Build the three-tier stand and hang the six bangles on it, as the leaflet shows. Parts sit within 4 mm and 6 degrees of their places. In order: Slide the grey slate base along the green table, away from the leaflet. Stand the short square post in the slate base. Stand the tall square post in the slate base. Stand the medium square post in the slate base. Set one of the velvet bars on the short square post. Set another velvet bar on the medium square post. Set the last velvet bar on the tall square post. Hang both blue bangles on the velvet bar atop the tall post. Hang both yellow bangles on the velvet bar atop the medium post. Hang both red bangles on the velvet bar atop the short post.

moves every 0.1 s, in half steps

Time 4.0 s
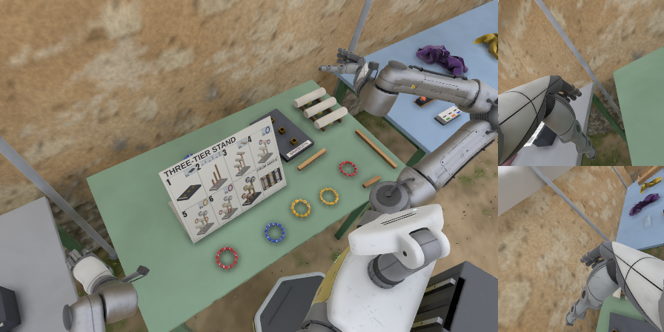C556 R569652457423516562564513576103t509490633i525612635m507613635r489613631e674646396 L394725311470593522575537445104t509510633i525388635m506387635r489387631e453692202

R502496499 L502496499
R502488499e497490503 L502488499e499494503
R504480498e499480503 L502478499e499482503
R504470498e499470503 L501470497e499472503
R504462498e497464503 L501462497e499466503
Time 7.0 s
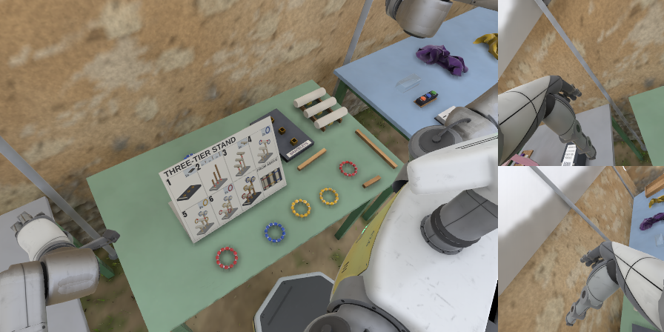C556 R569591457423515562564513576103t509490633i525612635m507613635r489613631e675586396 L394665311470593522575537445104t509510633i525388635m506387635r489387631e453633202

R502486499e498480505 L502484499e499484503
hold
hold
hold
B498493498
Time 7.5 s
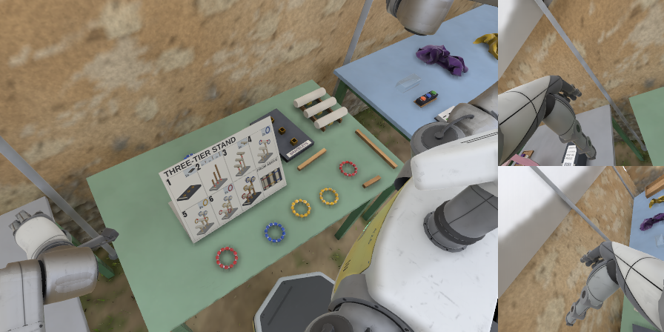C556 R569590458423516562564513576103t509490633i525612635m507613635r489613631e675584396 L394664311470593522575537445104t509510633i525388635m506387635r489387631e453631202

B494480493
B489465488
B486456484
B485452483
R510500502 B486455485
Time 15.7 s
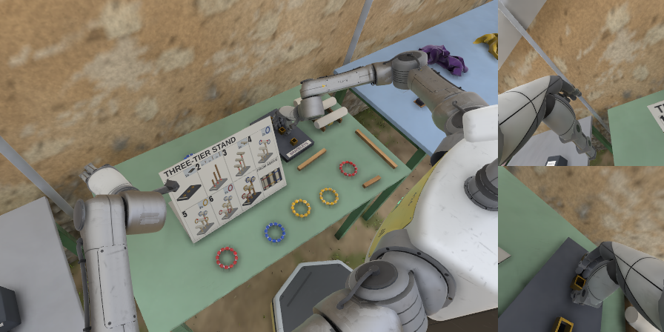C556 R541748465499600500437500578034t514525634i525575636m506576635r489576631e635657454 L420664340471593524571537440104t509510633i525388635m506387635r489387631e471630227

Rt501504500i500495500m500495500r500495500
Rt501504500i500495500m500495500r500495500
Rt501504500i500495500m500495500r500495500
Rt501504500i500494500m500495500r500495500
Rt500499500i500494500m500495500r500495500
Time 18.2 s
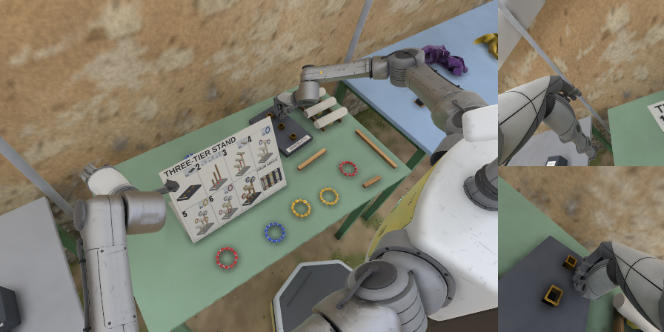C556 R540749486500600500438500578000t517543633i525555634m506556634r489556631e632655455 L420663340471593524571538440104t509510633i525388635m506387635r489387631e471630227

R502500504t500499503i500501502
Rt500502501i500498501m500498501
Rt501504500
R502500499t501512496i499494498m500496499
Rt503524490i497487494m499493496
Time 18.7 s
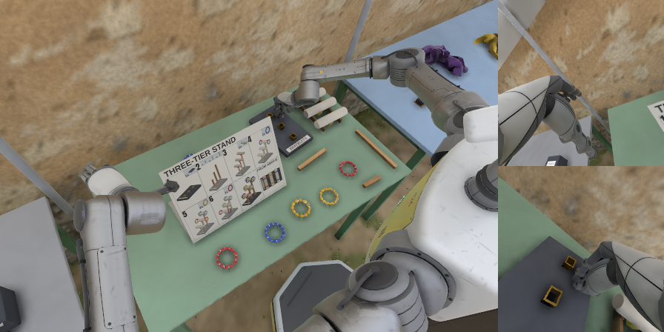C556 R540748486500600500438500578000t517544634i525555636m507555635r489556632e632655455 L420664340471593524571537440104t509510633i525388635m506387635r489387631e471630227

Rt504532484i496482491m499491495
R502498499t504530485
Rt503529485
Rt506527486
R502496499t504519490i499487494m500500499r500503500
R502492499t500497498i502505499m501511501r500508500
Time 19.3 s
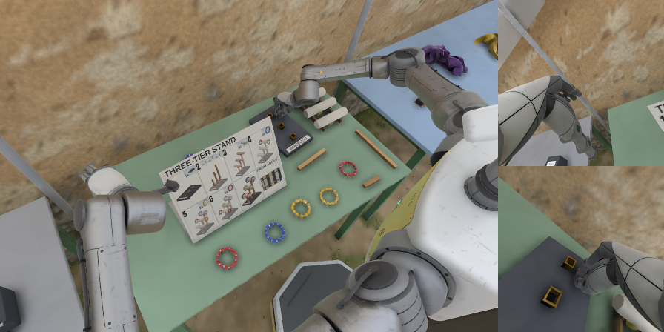C556 R540748486500600500438500578000t518549633i523557636m506551633r489556631e632655455 L420664340471593524571537440104t509510633i525388635m506387635r489387631e471630227

R502484499t496477501i502518501m501523502r500520500
R501478497t496474501i502527502m501528503
R502474495t496477502i501519501m500518501r500510500
R503474492t498489500i500508499r500507500
R502478486t499496500r500505500
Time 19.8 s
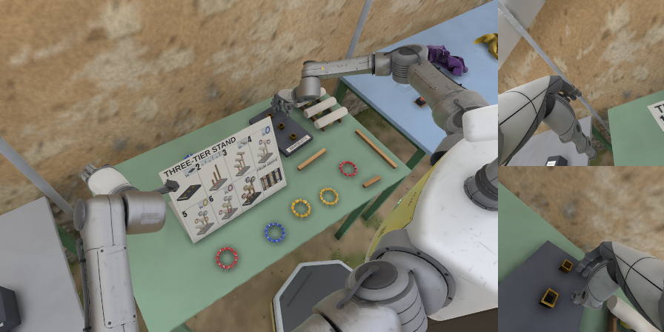C556 R540743486500600500438500578043t514521634i526581636m506580635r489576632e634652456 L420664341471593524571537440104t509510633i525388635m506387635r489387631e471630227

R501484479500498500500i499499499
R500490471
R500496467t500501500
R501498464500498500500
R501496464t500501501i500499500
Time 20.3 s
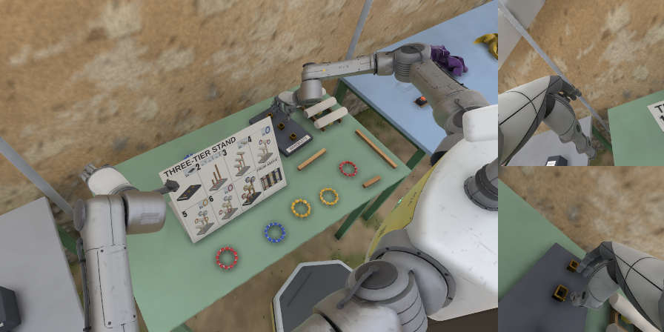C556 R540741478500600500437499577043t514521633i525580635m506580635r489580632e635651456 L420664341471593524571537440104t509510633i525388635m506387635r489387631e471630227

R503496468
R502498471499498498500
R501498478
R501498484
R501498493
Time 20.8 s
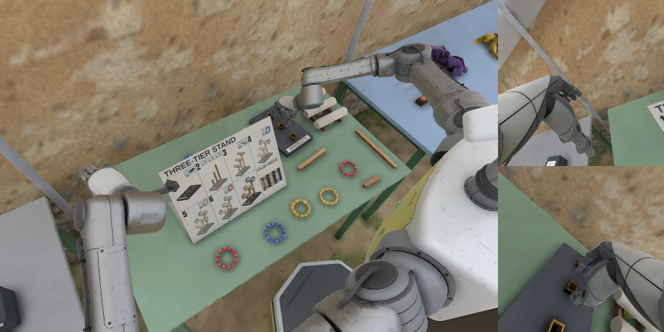C556 R540741472500600500436500577042t514521634i525579635m506580635r489580632e636651456 L420664340471593524571537440104t509510633i525388635m506387635r489387631e471630227

R503498497
hold
hold
R501504497
R501512497
R501520497
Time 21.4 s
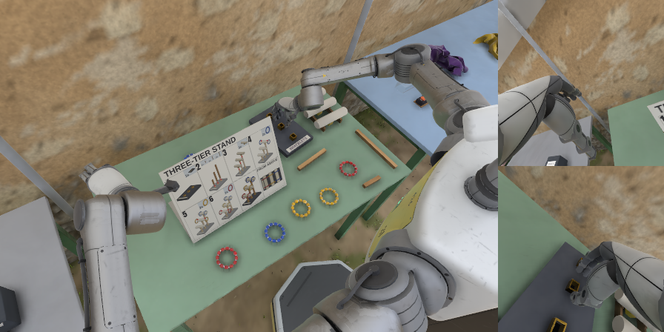C556 R540742471500600500436500577042t514521634i525579635m506580635r489580632e635652455 L420664340471593524571537440104t509510633i525388635m506387635r489387631e471630227

R502524499501498502500
R502524499
R502520499
R502512499
R502506499
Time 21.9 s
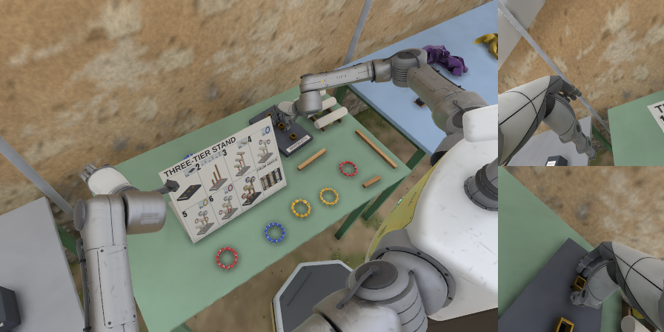C556 R540748471500600500435500576042t514522634i525579635m506580635r489580632e634656455 L420664341471593524571537440104t509510633i525388635m506387635r489387631e471630227

hold
hold
hold
Rt501504500i500496500m500497500r500496500
Rt501506500i500495500m500495500r500494500
R502498499498500501500t501506500i500495500m500495500
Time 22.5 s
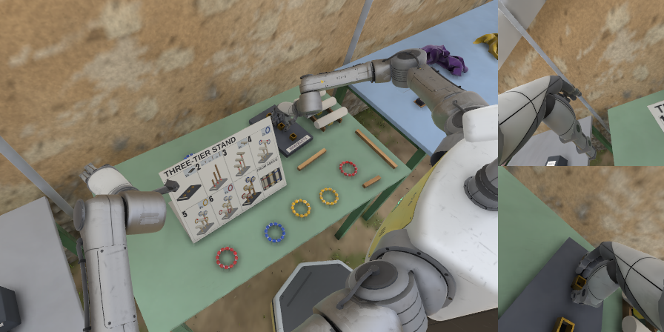C556 R540748471500600500435500576036t514524634i525576635m506577635r489577632e634656455 L420664340471593524571537440104t509510633i525388635m506387635r489387631e471630227

Rt501505500i500495500m500495500r500494500
Rt501505500i500495500m500495500r500494500
Rt501505500i500495500m500495500r500494500
Rt500500499i500495500m500495500r500494500
Ri500495500m500495500r500494500
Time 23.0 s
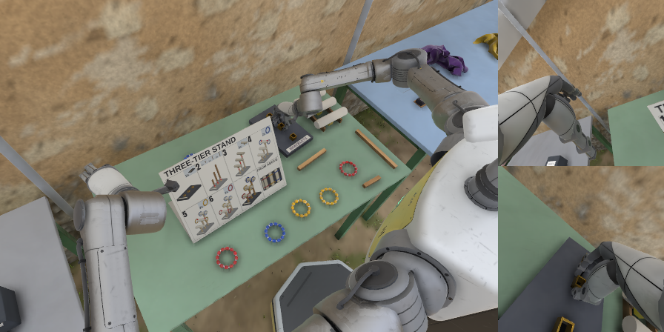C556 R540748471500600499435500576023t515529634i525568636m506568635r489566632e634656455 L420664340471593524571537440104t509510633i525388635m506387635r489387631e471630227

Ri500494500m500495500r500494500
Ri500494500m500495500r500494500
Ri500499500m500495500r500494500
Rt501511498i499493498m500498499r500498500
R502500499t502524494i498487495m500495497
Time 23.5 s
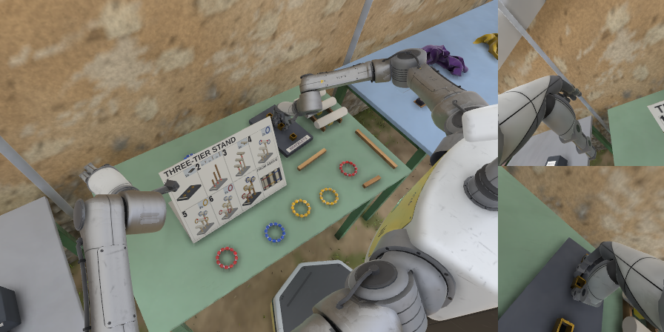C556 R540748472499600500435500576019t515529634i525564636m506565636r489559632e634656455 L420664341471593524571537440104t509510633i525388635m506387635r489387631e471630227

R501500502t503532488i497481492m500492495
R497498508t503531489i497482492
R492498515t503532488i497480492m499490496r500498500
R489498523t504533488i497482493
R486498531503500501500t504535487i497484494m499493498
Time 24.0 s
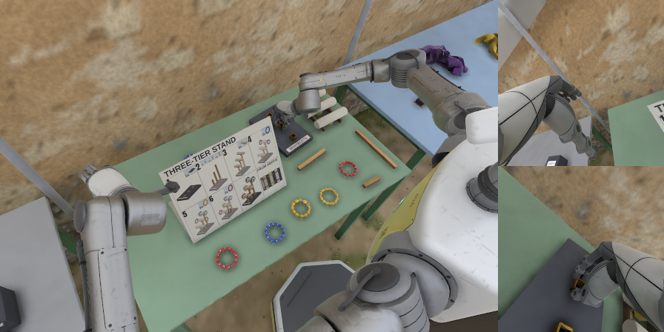C556 R539748473500600499435501576017t514526635i526559634m506560634r489558632e633656454 L420663340471593524571538440104t509510633i525388635m506387635r489387631e471630227

R486500535t504537487i496485494m500494498
R485500538t505539486m500496498
R484500541t505541486
R483500543t505543486i499491495
R484500542t506545486
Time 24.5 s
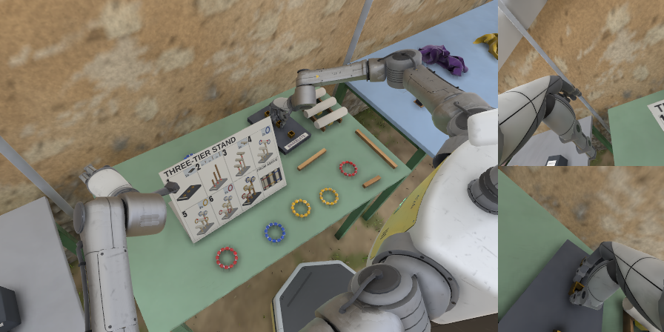C556 R536748477500600498436501576018t513518635i523551632m506554631r489558632e629656454 L420663340471593524571538440104t509510633i525388635m506387635r489387631e471631228

R487500539t506546486
R489502534t506546486
Rt506546486
R495500522t506546486
Rt506545486
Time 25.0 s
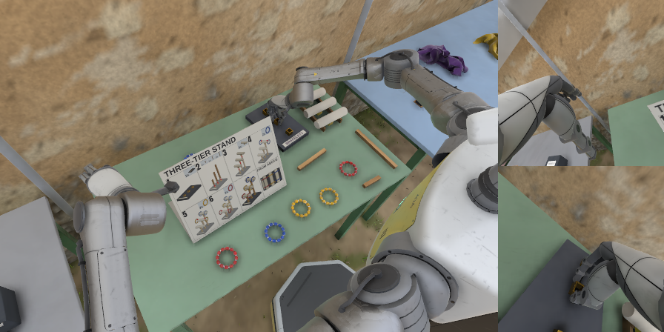C556 R534748481500600499436501577018t513519635i524552632m506554631r489558632e627656454 L420664340471593524571538440104t509510633i525388635m506387635r489387631e471631228

Rt506545486
Rt506545486
R498502514t505544486
R496502515t505543486
R495502518t505542486
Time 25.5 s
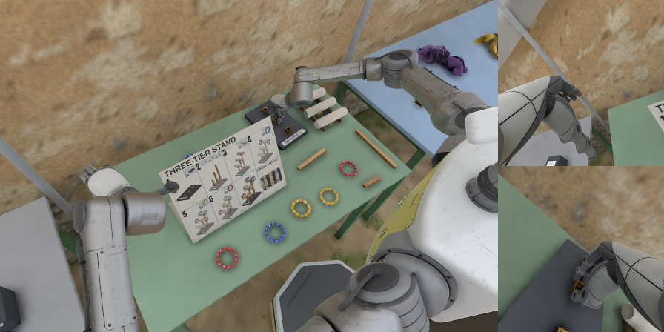C556 R533748482500600499436501576017t514521635i524554633m506555632r489558632e626656454 L420664340471593524571538440104t509510633i525388635m506387635r489387631e471631228

R494502520t505542486
R491502524t505542486
R491502524t505543486
R492502521t505543486
R494502520t505543486
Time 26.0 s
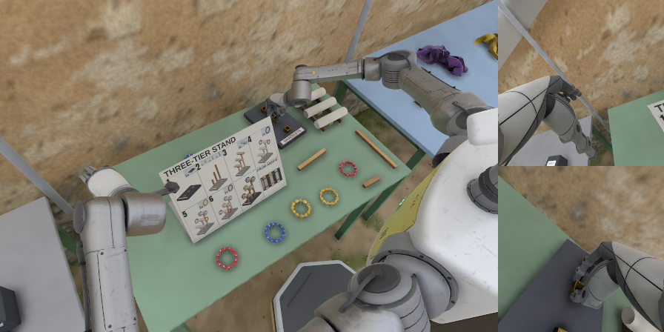C556 R532748484500600499436501576017t514521635i524554632m506555632r489558632e625656454 L420663340471593524571538440104t509510633i525388635m506387635r489387631e471631228

Rt505543486
Rt505543486
R497502512t505543486
Rt503533492i498493497m500499500
Rt501511499i499497499m500499500
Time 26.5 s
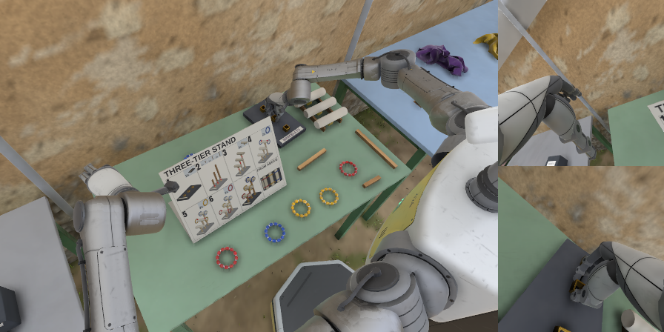C556 R531748485500600499436501576017t514522635i524555633m506556632r489558632e624656454 L420664340471593524571537440104t509510633i525388635m506387635r489387631e471631228

R501502506t500499500i500499500m500499500
R503502503t500499500i500500499m500500499r500501500
R507500497t500499499m500501499r500502500
R509498491i500501500m500502500
R509498491t500498499i501503500m500503500r500504500
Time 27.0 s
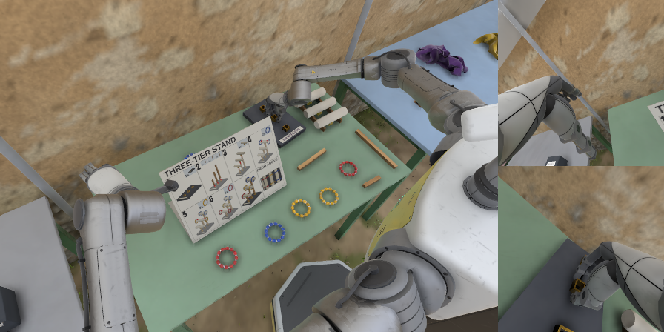C556 R532748485499600500435500576023t513519634i525558633m506559632r489559632e626656454 L420664341471593524571537440104t509510633i525388635m506387635r489387631e471630227

R509498491i501510501m500510501r500508500
R510498489t500502500i501515501m500515502r500508499
R509494491t501506500i500516501m500516502r500509499
R508488494t501508500i499508501m500507502r500508500
R505480496t501507500i499501501m500501501
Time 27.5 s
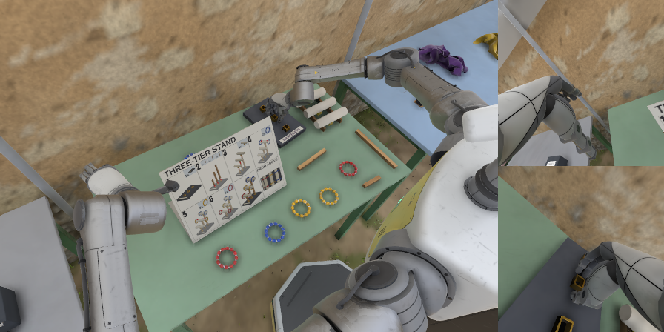C556 R534747483499600500435499576035t514524634i525575635m506576635r489572631e628655455 L420664341471593524571537440104t509510633i525388635m506387635r489387631e471630227

R505470496
R506458495497504499500
R509452491497508497500
R517460483494512496500
R526472479491520495500
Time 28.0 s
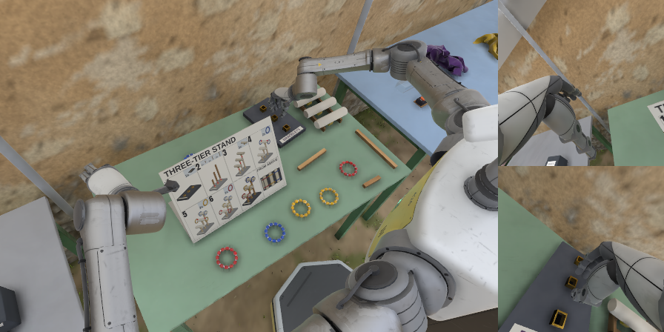C556 R537737480501600497441503581030t515527634i525574635m506574635r489574631e631649456 L420664340471593524571537440104t509510633i525388635m506387635r489387631e471630227

R532484474488526492500
R538494472488532492500
R537498470486534493500
R536500468487534495500
R538500469489534494500
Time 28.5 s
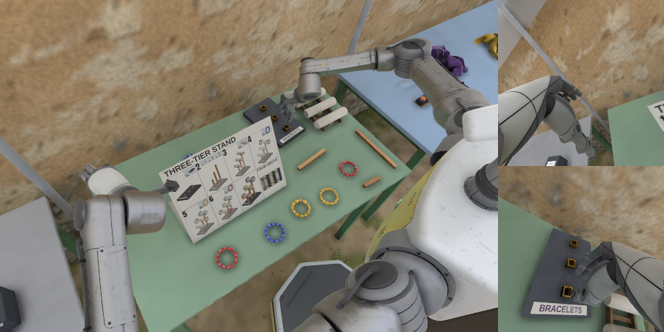C556 R546736472503599485468516593030t515527634i525574635m506574635r489574631e634648456 L420664341471593524571537440104t509510633i525388635m506387635r489387631e471630227

R539502471489534496500
R538502472489536496500
R538500472490536498500
R537500474491536500500
R537500474491536500500
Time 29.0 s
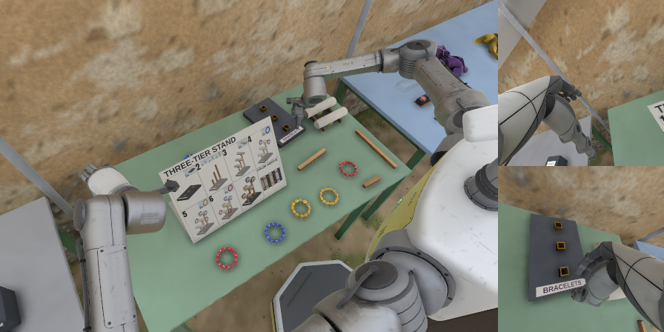C556 R555736465498597476501524597030t515527634i525574635m506574635r489574631e638648456 L420664341471593524571537440104t509510633i525388635m506387635r489387631e471630227

R537500474491536500500
R535500475494536501500
R536502477494536501500
R536502477494536501500
R535500475494536501500
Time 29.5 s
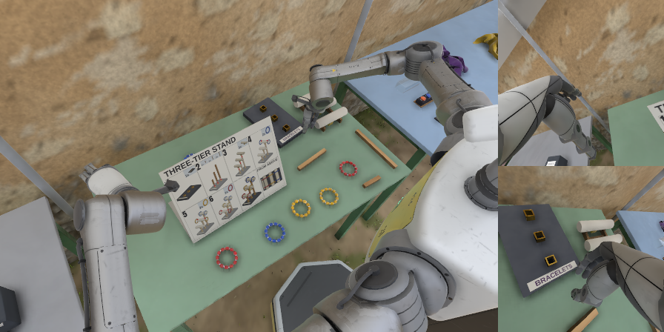C556 R564736458487595472532530590030t515527634i525574635m506574635r489574631e643649456 L420664341471593524571537440104t509510633i525388635m506387635r489387631e471630227

R535502475495538503500
R536500477495538503500
R536500479495536503500
R536502477495536503500
R534502478495536503500
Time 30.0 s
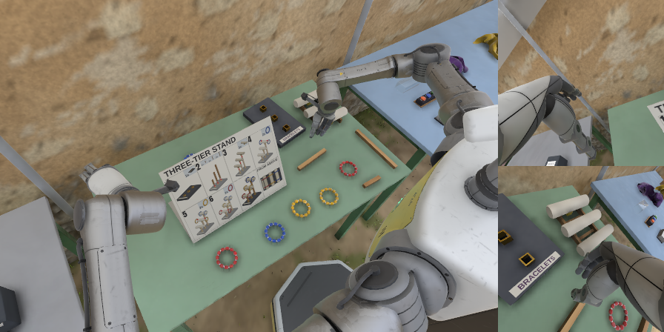C556 R573737452475594475560535571030t515527634i525574635m506574635r489574631e649650454 L420664341471593524571537440104t509510633i525388635m506387635r489387631e471630227

R534500478493536503500
R534502478495536503500
R534502478495536503500
R536502477495536503500
R536500477495536503500
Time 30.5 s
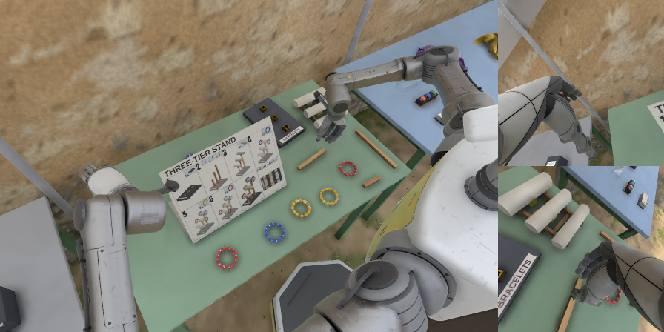C556 R581738447465591480579540545030t515527634i525574635m506574635r489574631e657650453 L420664341471593524571537440104t509510633i525388635m506387635r489387631e471630227

R536500477495536503500
R536502477495536503500
R534502478495536503500
R536502477492536502500
R537500476492536502500
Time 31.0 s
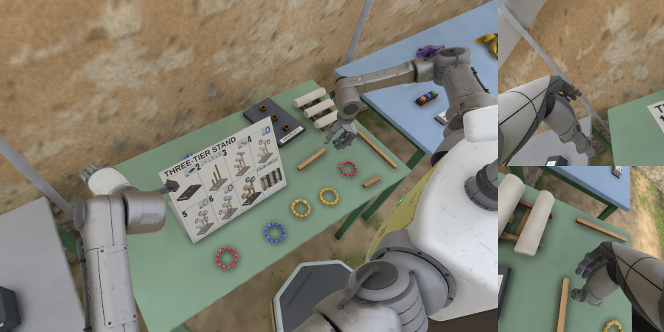C556 R590738441458590489589544514030t515527634i525574635m506574635r489574631e665650450 L420664341471593524571537440104t509510633i525388635m506387635r489387631e471630227

R537500474493536499500
R539502475493536499500
R539502475492536497500
R540500473492536497500
R540500473491536495500
